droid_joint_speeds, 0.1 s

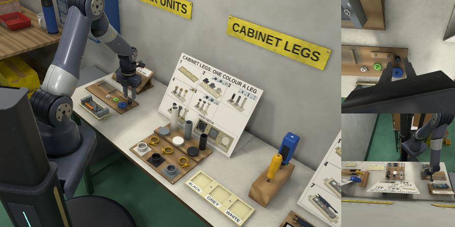R joints 24 42 95 0 43 -6, 449 -174 54, -1 0 -100, -30 -95 0, 32. Torso joints 502. Base. Camera -692 -472 877, 78 7 -62, 12 -99 4

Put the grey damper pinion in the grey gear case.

[-0.01, 0.07, -0.02, 0.00, -0.04, 0.09, 0.71, 0.000, 0.000, 0.000, 0.00]
